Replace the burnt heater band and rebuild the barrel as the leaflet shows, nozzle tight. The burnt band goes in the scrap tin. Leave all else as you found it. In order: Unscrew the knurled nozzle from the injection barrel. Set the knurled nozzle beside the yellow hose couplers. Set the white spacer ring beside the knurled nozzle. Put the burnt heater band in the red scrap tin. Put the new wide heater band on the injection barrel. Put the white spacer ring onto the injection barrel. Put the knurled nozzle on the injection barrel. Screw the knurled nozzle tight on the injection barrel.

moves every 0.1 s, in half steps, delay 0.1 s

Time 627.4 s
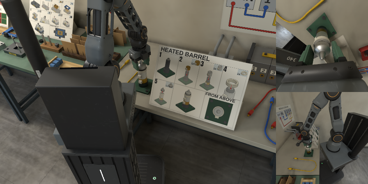C543 R479702509500600501575499566054e455582467

R500500500500472500500
hold
hold
hold
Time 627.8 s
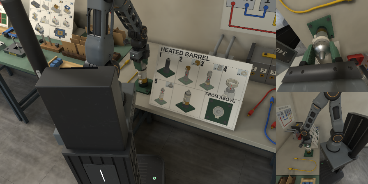C543 R479702509500600501559499581043e455582467

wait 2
R500500500500550500500
R500500500500598500500
R500500500500618500500
R500500500500620500500
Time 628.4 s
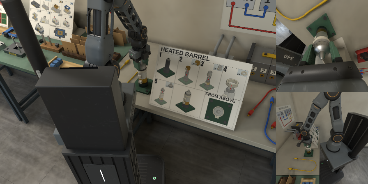C543 R479702509501600501588499547043e455582468

R498500499500620500500
R498500499502622501500
R498500499502620501500
R497500500502620501500
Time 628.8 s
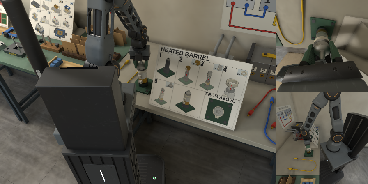C543 R479702509501600501596500472043e455582468

R497500500502620501500
R496500499502620501500
R496500499502620501500
R494500501502620501500
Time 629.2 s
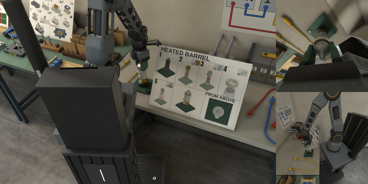C543 R479702509501600500540500408043e455582468

R496500502502622501500
R496500502502620501500
R496500502503620500500
R496500502503622500500
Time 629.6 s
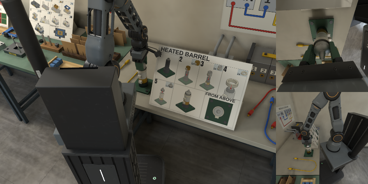C543 R479702509501600500455500410043e455582468

R495500504503622500500
R496500505503622500500
R496500505504620498500
R496500505502612497511
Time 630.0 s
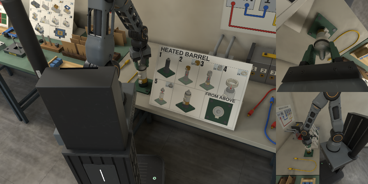C543 R479703509500600500402500478043e455582468

R498500503501570498500
R499500504501526498500
hold
hold
